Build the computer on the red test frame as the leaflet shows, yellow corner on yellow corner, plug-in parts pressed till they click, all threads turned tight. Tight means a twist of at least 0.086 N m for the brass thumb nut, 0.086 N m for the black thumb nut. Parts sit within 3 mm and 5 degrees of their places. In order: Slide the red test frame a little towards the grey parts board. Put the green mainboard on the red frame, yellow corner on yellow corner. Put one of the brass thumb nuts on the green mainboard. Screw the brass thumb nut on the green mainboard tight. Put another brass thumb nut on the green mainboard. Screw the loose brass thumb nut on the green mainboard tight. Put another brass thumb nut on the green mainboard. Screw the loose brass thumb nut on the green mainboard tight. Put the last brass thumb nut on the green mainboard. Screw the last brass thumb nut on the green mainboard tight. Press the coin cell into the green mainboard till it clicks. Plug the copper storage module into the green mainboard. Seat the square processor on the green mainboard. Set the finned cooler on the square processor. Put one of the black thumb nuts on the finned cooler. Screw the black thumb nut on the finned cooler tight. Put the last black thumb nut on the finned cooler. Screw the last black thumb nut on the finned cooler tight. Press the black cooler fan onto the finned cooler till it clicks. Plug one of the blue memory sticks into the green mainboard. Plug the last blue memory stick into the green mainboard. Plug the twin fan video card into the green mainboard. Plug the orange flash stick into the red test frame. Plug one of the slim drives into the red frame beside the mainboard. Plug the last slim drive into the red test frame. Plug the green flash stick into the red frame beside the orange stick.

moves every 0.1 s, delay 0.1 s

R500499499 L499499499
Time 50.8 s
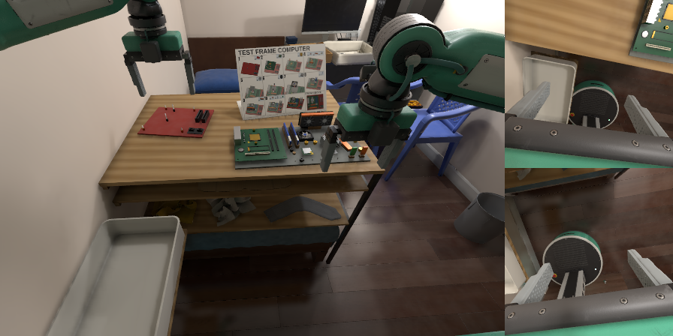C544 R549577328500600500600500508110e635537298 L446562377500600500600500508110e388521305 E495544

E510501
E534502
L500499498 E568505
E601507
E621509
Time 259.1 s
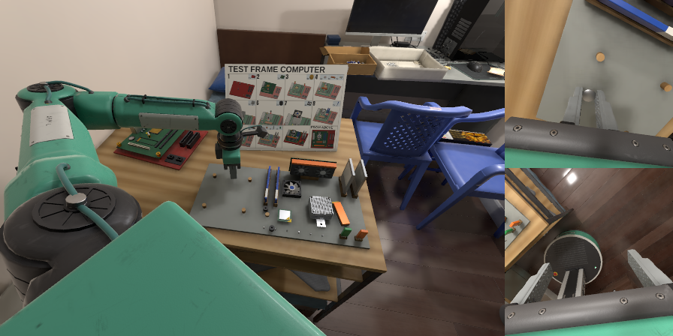C548 R606576264500600500577500436110e646534181 L478632365500600500510500400019e387564346 E540547

L460504508
L475509505
L490507502
L497502500
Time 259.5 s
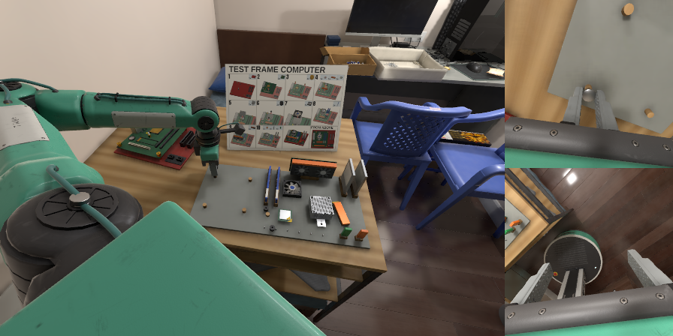C548 R606576264500600500577500436110e646534182 L466635368500600500510500400019e380560339 E540547

hold
hold
hold
hold
L500501499
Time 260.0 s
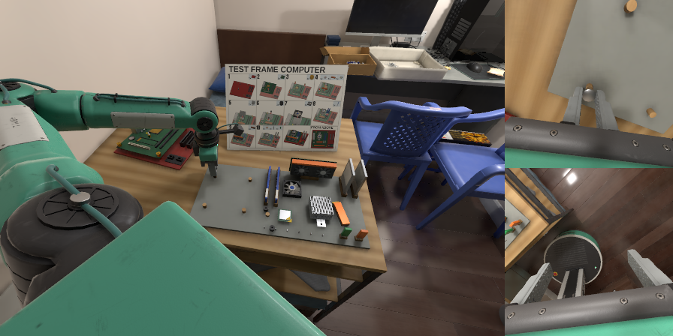C548 R606576264500600500577500436110e646534182 L466635368500600500510500400019e380560339 E540547

L500503499
L500504499
L500504499
L500504499
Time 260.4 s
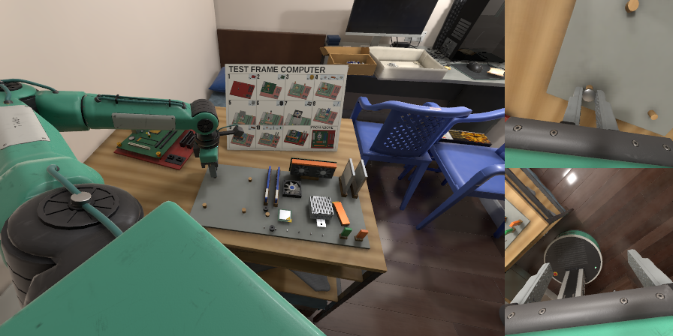C548 R606576264500600500577500436110e646534182 L466637368500600500510500400019e380560339 E540547

L500504499
L499503499
hold
hold
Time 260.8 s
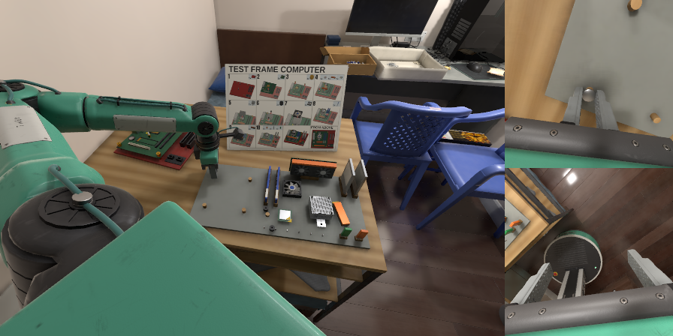C548 R606576264500600500577500436110e646534181 L466638368500600500510500400019e380560339 E540547

L500499498
hold
L500499499499500500508
hold
L500499499500500500500
hold
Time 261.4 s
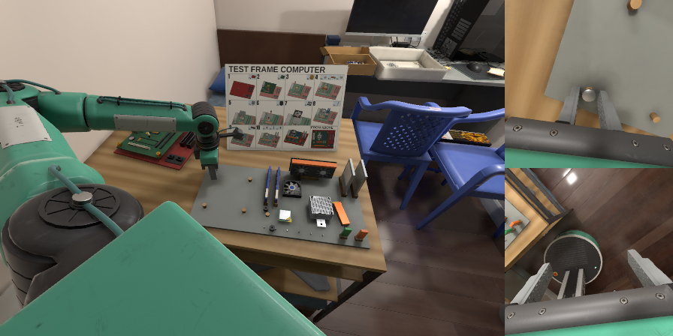C548 R606576264500600500577500436110e646534181 L466638368500600499510499400027e380560339 E540547

hold
hold
L500498499501500497509
L500497499501500495500
L499496499501500492500
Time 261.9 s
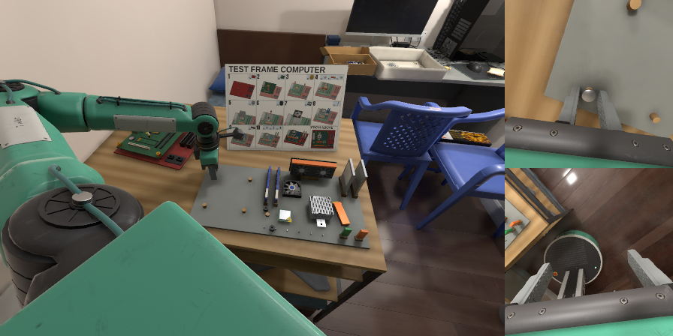C548 R606576264500600500577500436110e646534181 L466638368502600500510500400031e379560339 E540547

L499496499501500489500
L499496499501500487500
L499497499501500485500
L499497499502500484500
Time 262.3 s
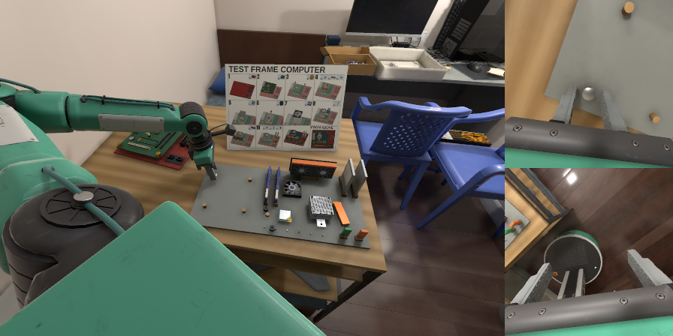C548 R606576264500600500577500436110e646534182 L466637368516599501510500400036e374556333 E540547

L499496499502500483500e483491477
L499497498502500482500
L499497499502500481500
L499499498501500482500
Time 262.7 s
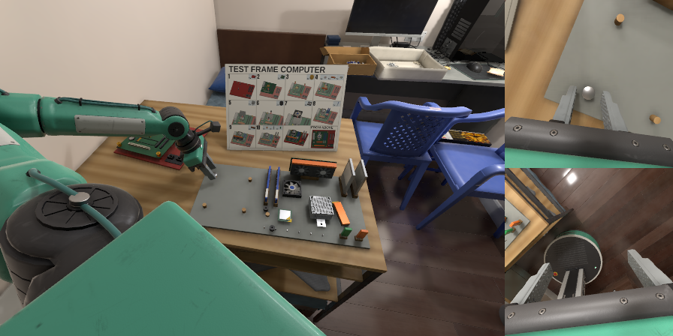C548 R606576264500600500577500436110e646534182 L466636368539592504509500400036e368552323 E540547

L499499499502500482500
L499499499502499483500
L499499499502499484500
L499500500502500486500
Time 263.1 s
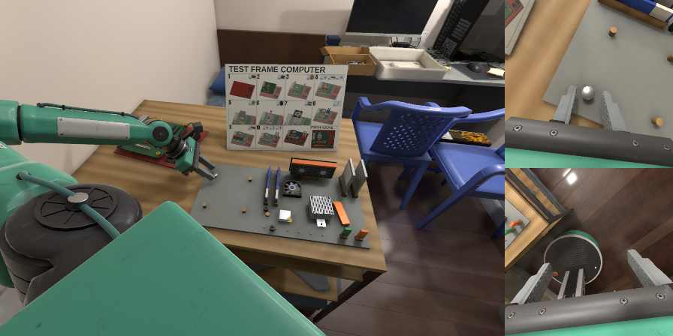C547 R606576264500600500577500436110e646534182 L465636368561579506510500400036e364549316 E540547

L499501500502500488500
L500501499501500491500
L500500499501500493500
L500499498
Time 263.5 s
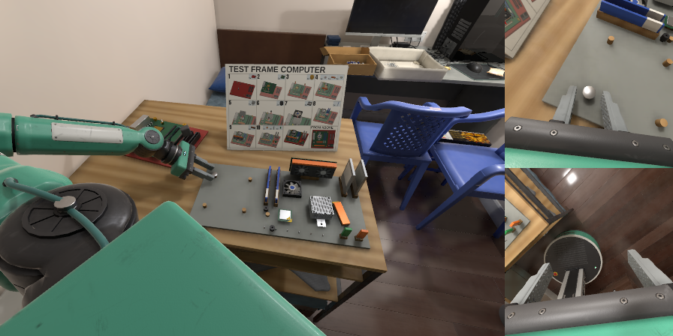C547 R606575264500600500577500436110e646534182 L465637368574567508510500401036e362553313 E540547

hold
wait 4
L500499498
hold
hold
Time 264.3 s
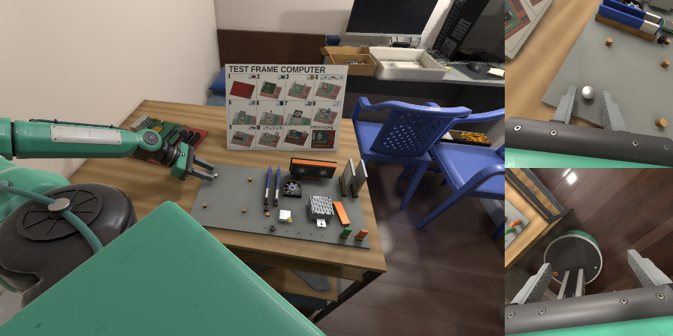C547 R606576264500600500577500436110e646534182 L465637368576564508510501401036e362554312 E540547

hold
L501501499
L503503499499500499500
L504503500
L504503500
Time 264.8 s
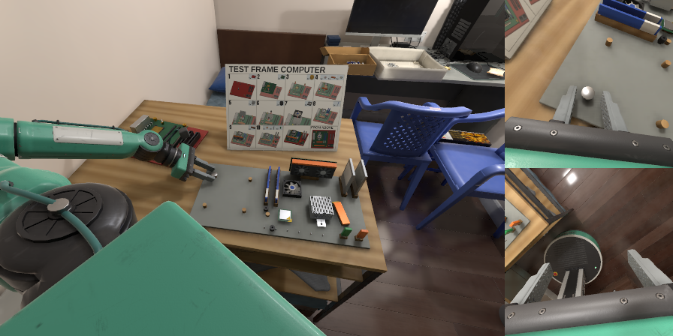C547 R606576264500600500577500436110e646534182 L466638368577564507510499401036e362554312 E540547

hold
hold
hold
L500499499500500500481
hold
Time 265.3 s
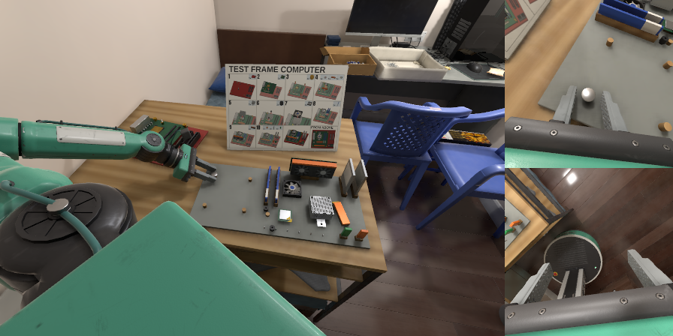C547 R606576264500600500577500436110e646534182 L467639368577564507510499401036e363555314 E540547

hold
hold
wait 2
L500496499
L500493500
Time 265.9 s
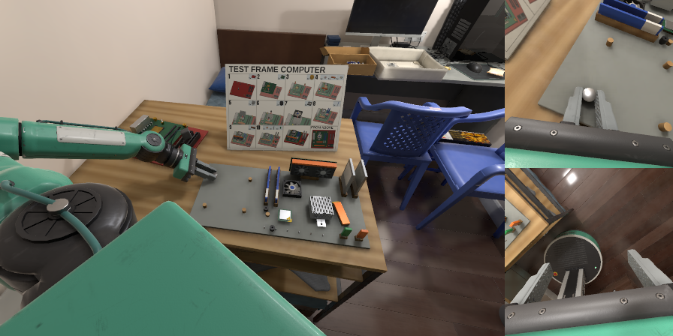C547 R606576264500600500577500436110e646534182 L467639368577564507510499401019e363555314 E540547

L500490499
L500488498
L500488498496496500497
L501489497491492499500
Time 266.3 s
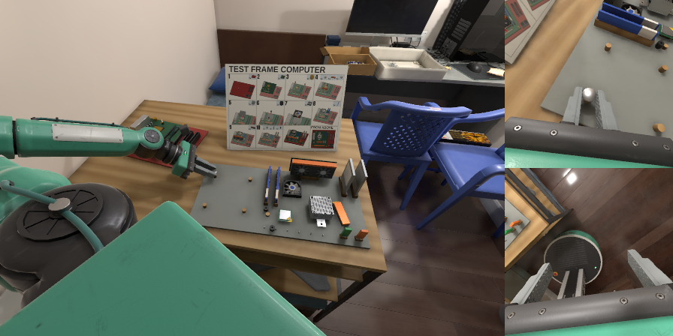C547 R606576264500600500577500436110e646534182 L467635368577564507511499401020e362554312 E540547

L501492496486488497500
L501494495482484496500
L501495495478481496500
L502496493474479495500
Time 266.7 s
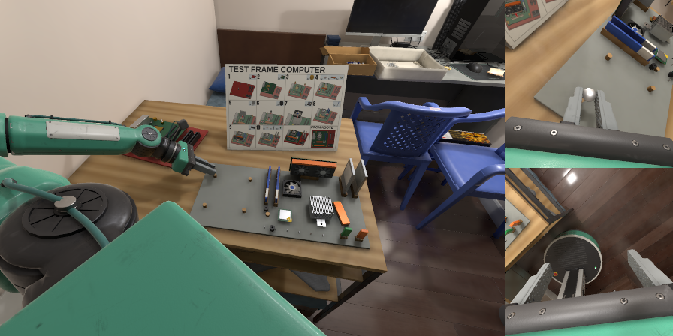C547 R606576264500600500577500436110e646534182 L467632367578563508532472410019e362551311 E540547

L502496493470477494500
L502496493468475494500
L502496493466474494500e500498499
L502497492464473493500e497503495
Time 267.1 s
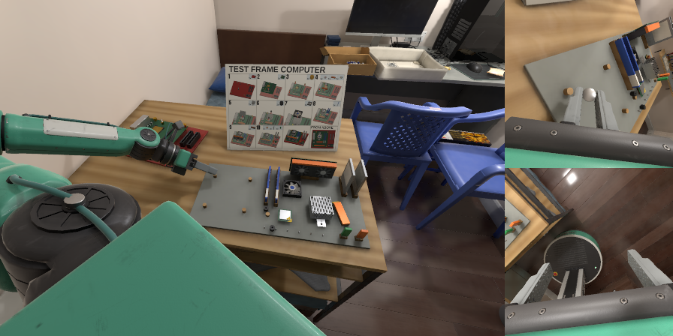C547 R606576264500600500577500436110e646534182 L468631364580559508554434448019e362548311 E540547

L502498492462472493500e496509493
L503499492461472493500e496512493
L503500492460473492500e496513493
L502501492460473492500e497511494
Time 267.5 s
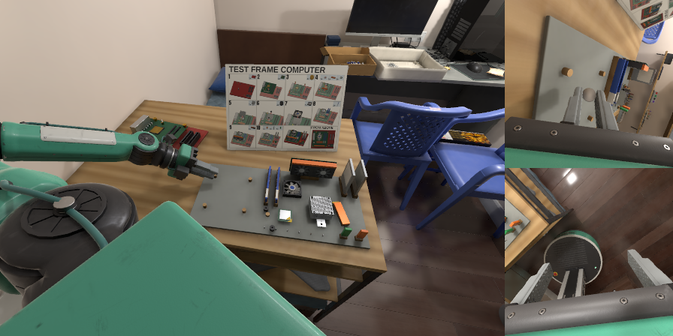C547 R606576264500600500577500436110e646535182 L469630362582556508556417506019e360551308 E540547

L502502493460474493500e496509494
L502502493461475493500e498509496
L502503493462476493500e498510496
L502504494464478494500e498510497
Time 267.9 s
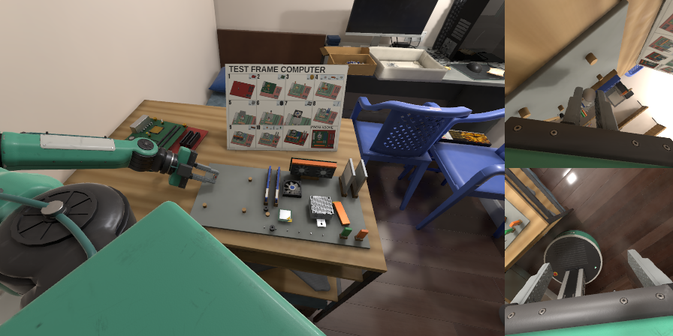C547 R606575264500600500577500436110e646534182 L470631359585552508533434568019e359555306 E540547

Re500500501 L502504494466480494500e499509498
L501504495469482495500e500506499
L501504495473484495500e500508498
L501505496477486496500e499509497
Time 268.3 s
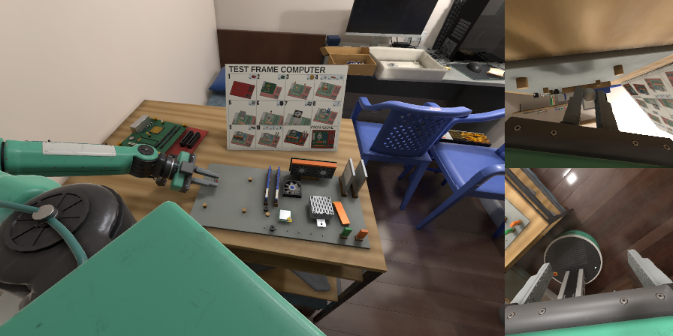C547 R606576264500600500577500436110e646535182 L470634357587549508506473596019e359559304 E540547

L501503496481489497500e500510497
L500502497485492498500
L500501498492495499500
hold
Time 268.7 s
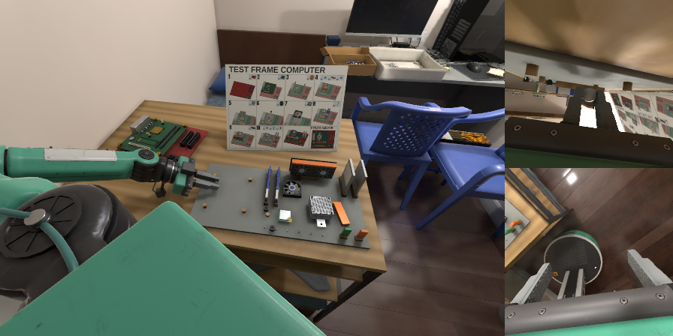C547 R606576264500600500577500436110e646535182 L471636356588547509491499600019e358562303 E540547

L500499499500500500500
hold
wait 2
L500501498500500499500
L500503498
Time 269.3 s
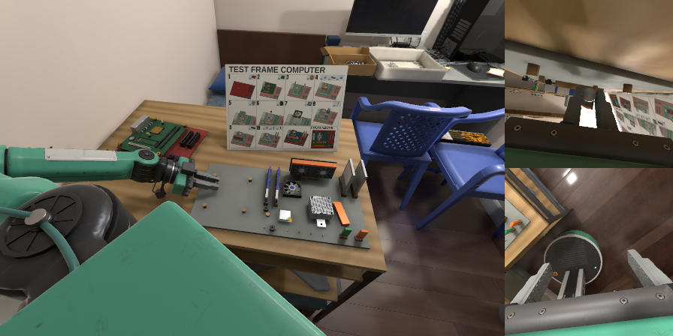C547 R606576264500600500577500436110e646535182 L471636356588547509490500600019e358562303 E540547

L499504499500501499500
L499504499
L500504499
L500503499
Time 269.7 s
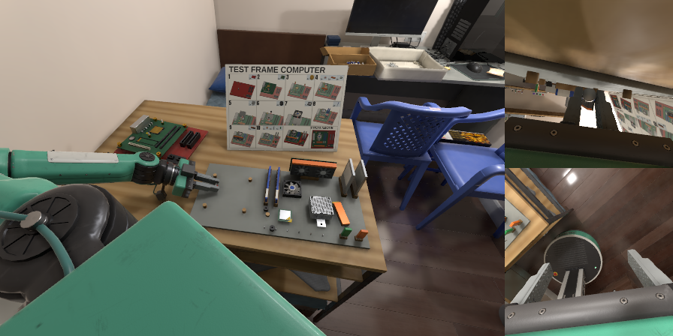C547 R606576264500600500577500436110e646535182 L471638356588546508491500600019e358564303 E540547

L500502499
hold
hold
hold
L500499499500500500515
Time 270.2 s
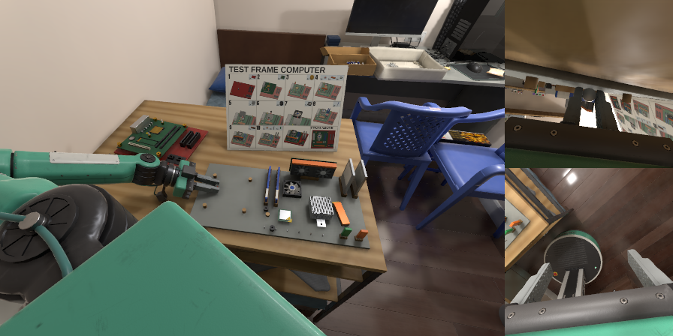C547 R606576264500600500577500436110e646535182 L471639356588546508491500600019e359565304 E540547

hold
hold
hold
hold
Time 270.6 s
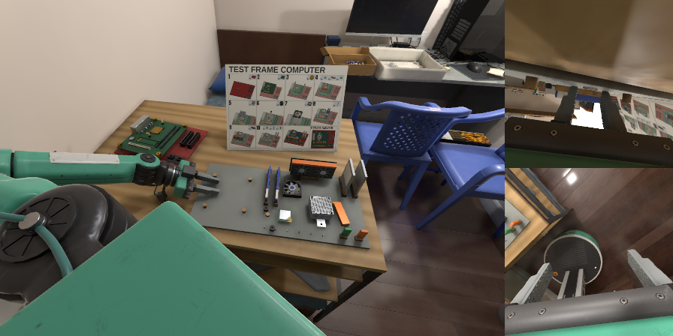C547 R606576264500600500577500436110e646535182 L471639356588546508491500600034e359565304 E540547

hold
L500496499500500500494
L500493499
L499490499503504503500
L499489499505509507500
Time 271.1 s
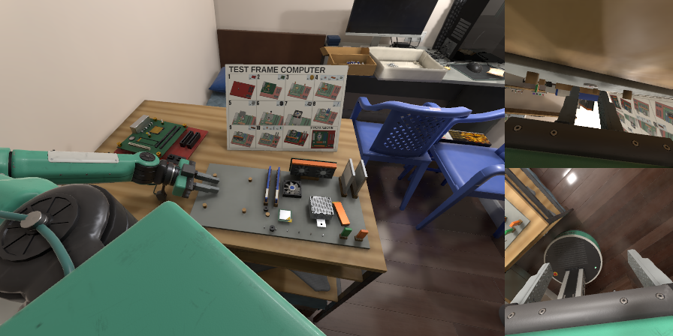C547 R606576264500600500577500436110e646535182 L471637356588546508491500600028e358564303 E540547

L499491500508515511500
L499493500510520514500
L498494500513523517500
L498495500514526519500
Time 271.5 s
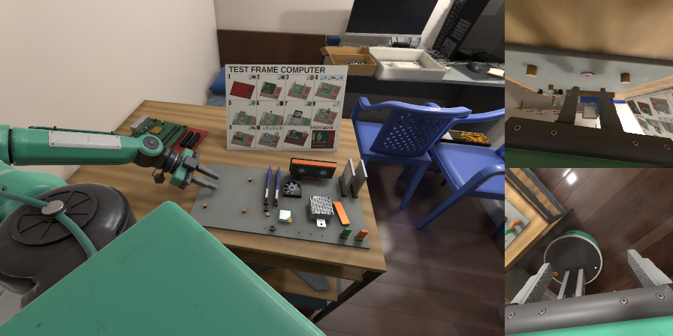C547 R606576264500600500577500436110e646535182 L470634356579561495516488598028e361556309 E540547

L497495500515528520500
L497496500516529521500e511503522
L497497500516530522500
L497497501516530522500
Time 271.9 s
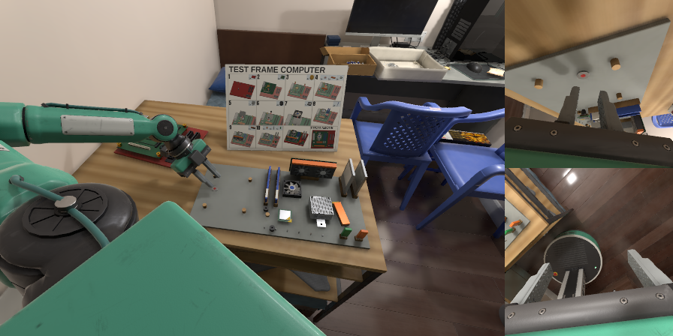C547 R606576264500600500577500436110e646535182 L469633356553583484558479579028e365553318 E540547

L497499501516528521500
L498499500515527520500
L498499500513525519500
L498499500512522516500
